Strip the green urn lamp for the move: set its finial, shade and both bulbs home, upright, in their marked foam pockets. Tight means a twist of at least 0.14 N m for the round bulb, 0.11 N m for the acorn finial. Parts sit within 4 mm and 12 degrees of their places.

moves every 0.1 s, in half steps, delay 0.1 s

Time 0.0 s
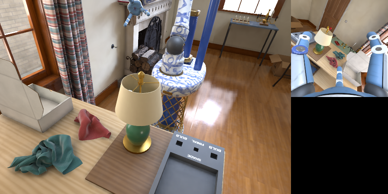C535 R487546510494507400400496505142t500418647i571541647m429541647e564514552

hold
B504502500
B514506500
B526511500
B534515500
B533515500
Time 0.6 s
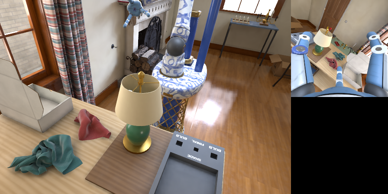C535 R487546500494507400400496505142t500418647i571541647m429541647e564514542

B526512500
B513506500
hold
hold
hold
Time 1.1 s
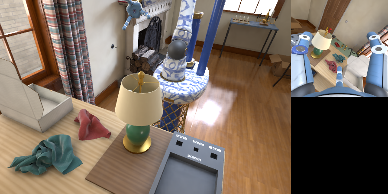C535 R487546493494507400400496505142t500418647i571541647m429541647e564514534

hold
hold
hold
R505498471512502490500t500504500i496498500m504498500
R509498437525502479500t500510500i492495500m508495500
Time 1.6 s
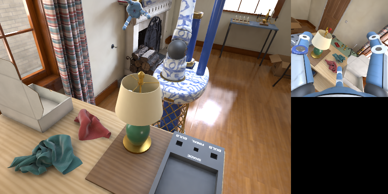C535 R488545491494510401400499506142t500419647i570540647m430540647e565512531

R510504409535506469500t500512500i490494500m510494500e531472420
R511508399541508466500t500510500i491495500m509495500e548492447
R514508396545512466500t500507500i491495500m509495500e549502465
R513508390547516465500t500505500i491495500m509495500e540502473
R513508388545518466500t500505500i491495500m509495500
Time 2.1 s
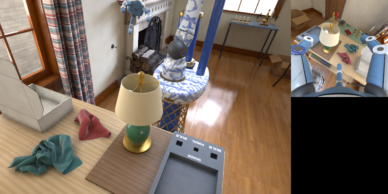C535 R491549461495552415406527522109t500435647i553531647m447531647e575509516

R513506390545522468500t500506500i491495500m509495500
R515506390546524472500t500507500i491495500m509495500
R514504386544526474500t500508500i491494500m509495500
R515504388543528476500t500508500i490494500m510494500
R515504388545530478500t500508500i490494500m510494500
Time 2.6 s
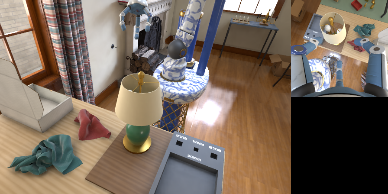C535 R495552435497581442421534552084t500445647i541524647m459524647e571506505

R517504387546532482500t500508500i489494500m510494500
R516508385544534484500t500508500i489494500m511494500
R516512385544536486500t500511500i489494500m511494500
R515516390543536490500t500512499i495497499m505497499
R514526404538532495500t500513499i495497499m505497499
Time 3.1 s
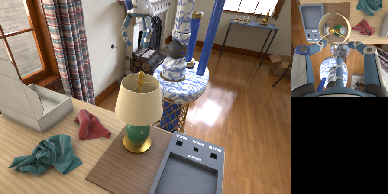C535 R500556404499599486449511585050t500462647i526515647m474515647e545504485

R513534425532528496500t500509500i499499500m501499500
R508540456520518499500t500504499i491495497m509495497
R503540483510508498500t500501500i499499500m501499500
R502524500502504500500t500502500i499499500m501499500
Rt500510498i491495497m509495497
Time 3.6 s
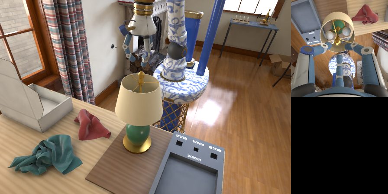C535 R502565396500600500460500591039t500469646i522513646m478513646e532509471

Rt500501501i502501501m499501501
Rt500502500i499500500m501499500
R500502500t500500501i504503502m496502502
R504514499t500502500i498499500m501499500
R508528499t500505498i494497498m506497498
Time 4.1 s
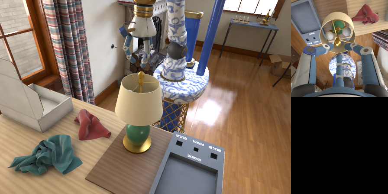C535 R502566396500600500460500592033t500474646i520512646m479512646e533508472

R510540498t500501500i502501500m499501500
R506548499498498498500t500499501m497502501
R502544500
R500532500i502501501
R502516500
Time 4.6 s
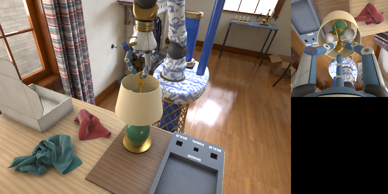C535 R504577396500600499459501591035t500474647i522513646m478512646e533508472

hold
R500500500
hold
Rt500503500i498499500m502499500
Rt500506500i496497500m504498500
R500500500
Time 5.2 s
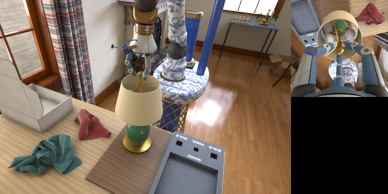C535 R504578396500600499459501591031t500477647i521512647m480512646e533508472

R500502500t500506500i496497500m504498500
R500502500500498500500t500506500i496498500m504498500
Rt500506500i496498500m504498500
R498502500t500502499i499500499m501499499
Rt500508496i491495495m509495495
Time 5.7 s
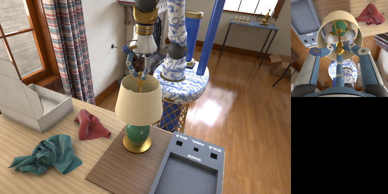C535 R504578396500600499458501591022t500482647i517510647m483510647e533508472

R500504502500490500500t500514492i483490490m517490490
R500502502500452500500t500518490i479488487m521487487
R500500502500412500500i480488488
R500500500500392500500m521489488
R498500500502388500500e485504505
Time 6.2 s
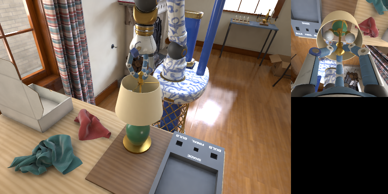C535 R504578396501600498417501556019t500484646i515509646m484509646e532508472

R498500500502388500500
R498500500500388500500
R498500500500388500500
R498500500500388502500
R498500500500388500500e485504507
